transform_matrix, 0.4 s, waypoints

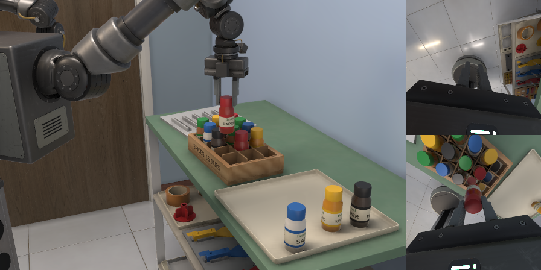R 375 -507 999, -1 0 -100, -2 -100 0, 36. L 527 168 931, 0 0 -100, 19 -98 0, 16. Base. Camera -789 -868 1375, 87 32 -36, 34 -94 -2
right matrix: 1.000 -0.016 -0.007 0.375 -0.016 -1.000 -0.003 -0.507 -0.007 0.003 -1.000 0.999; gripper: 0.036
left matrix: 0.982 0.189 0.003 0.527 0.189 -0.982 -0.001 0.168 0.002 0.002 -1.000 0.931; gripper: 0.016
base: 0.000 0.000 0.000

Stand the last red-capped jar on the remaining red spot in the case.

right matrix: 1.000 -0.017 -0.002 0.379 -0.017 -1.000 0.001 -0.502 -0.002 -0.001 -1.000 0.946; gripper: 0.032
left matrix: 0.982 0.189 0.003 0.526 0.189 -0.982 -0.002 0.168 0.002 0.002 -1.000 0.931
